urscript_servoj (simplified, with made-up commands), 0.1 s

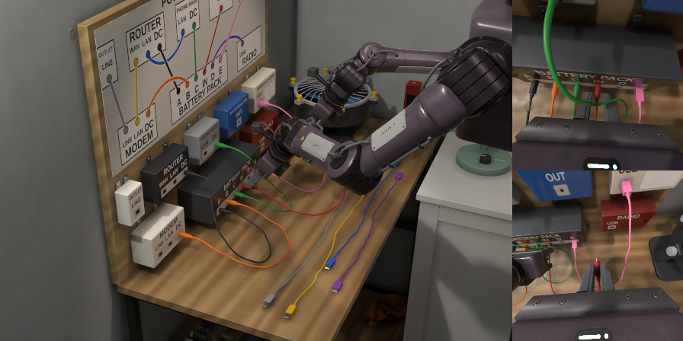R joints 36 32 -45 92 -49 -55 87, 608 -124 174, 56 8 -82, 15 -99 0, 10. L joints 40 9 -57 58 -10 -57 72, 667 53 78, 58 9 -81, 15 -99 -1, 21. Torso joints 861. Base. Camera -267 1436 1085, 48 -72 -50, -83 -55 -1
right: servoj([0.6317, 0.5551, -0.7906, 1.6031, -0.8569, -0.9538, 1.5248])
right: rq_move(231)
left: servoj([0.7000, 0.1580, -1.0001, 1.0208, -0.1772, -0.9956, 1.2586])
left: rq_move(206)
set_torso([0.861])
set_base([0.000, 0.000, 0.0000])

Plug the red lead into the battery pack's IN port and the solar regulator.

right: rq_move(255)
left: servoj([0.6381, 0.2258, -0.9880, 1.2290, -0.1866, -1.1153, 1.2766])
